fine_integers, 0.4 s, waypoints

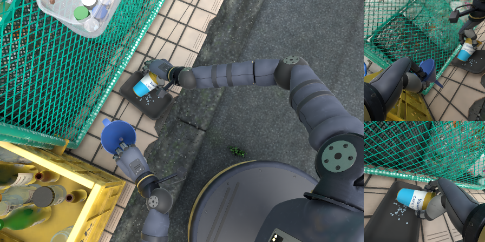R 613 -362 70, 28 21 -94, 89 -43 16, 57, tips 15 10 124, 21 81 125, 4 83 125, -13 82 121, -27 79 109. L 550 -84 181, 53 -18 -83, -68 49 -54, 1, tips 15 -35 125, 20 -51 126, 4 -51 124, -13 -49 122, -28 -51 109. Camera 359 -84 1058, 8 -17 -98, -91 -41 0
61288,-36194,6950,-25809,-16555,-5453,5701,1535,982,12438,2068,8076,12542,381,8290,12522,-1274,8162,12136,-2710,7867,10931,55007,-8392,18125,-12801,23433,-5999,149,1488,-3474,12461,2024,-5104,12571,420,-5141,12415,-1280,-4948,12180,-2790,-5068,10927

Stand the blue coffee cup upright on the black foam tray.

61311,-35633,11091,-25557,-18663,-4631,4253,1473,2094,12347,2066,7700,12522,397,7671,12425,-1232,7985,12198,-2712,7904,10931,55004,-8390,18142,-12799,23429,-6004,0,1474,-4945,11962,2021,-4935,12455,420,-5156,12424,-1254,-4670,12118,-2784,-5064,10928
